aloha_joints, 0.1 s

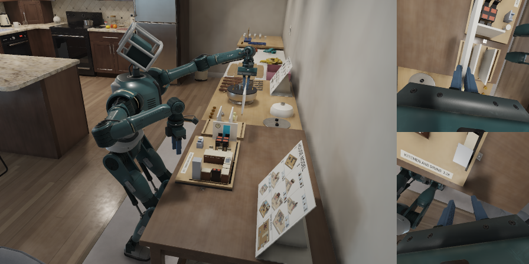R joints 109 81 -91 119 -78 104 3, 351 -357 188, 0 1 -100, 61 -79 -1, 39. L joints 111 23 -95 35 -67 105 106, 604 246 297, -1 -25 -97, -100 0 1, 7. Torso joints 373. Base. Camera 673 -1444 855, -18 87 -46, 98 21 1
[1.943, 0.410, -1.654, 0.603, -1.175, 1.836, 1.845, 0.07, 1.896, 1.406, -1.582, 2.085, -1.362, 1.810, 0.048, 0.35, 0.373, 0.000, 0.000, 0.000]

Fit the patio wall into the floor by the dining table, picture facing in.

[1.942, 0.334, -1.634, 0.665, -1.159, 1.795, 1.980, 0.04, 1.896, 1.407, -1.582, 2.085, -1.362, 1.810, 0.048, 0.35, 0.373, 0.000, 0.000, 0.000]
